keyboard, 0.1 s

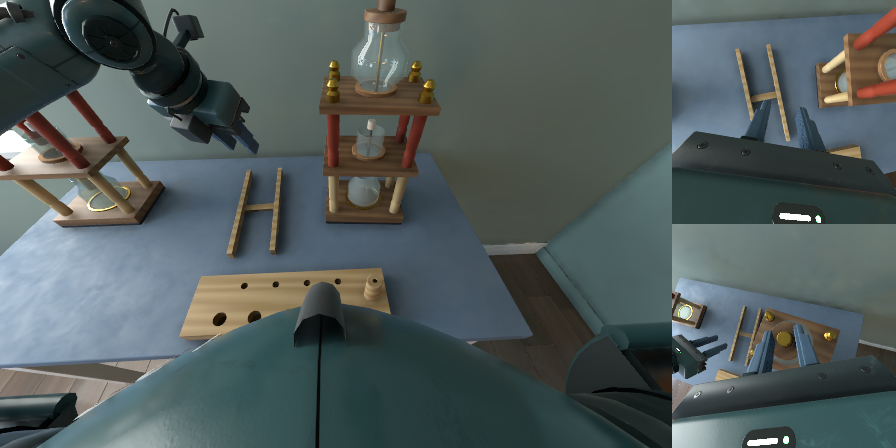R 70 18 432, -31 78 55, 87 0 49, 28. L -169 213 364, 15 86 48, 95 0 -30, 36. Base. Head -3 50. Camera 432, 0 77 64, 100 0 0

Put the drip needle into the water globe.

R> r2 z10
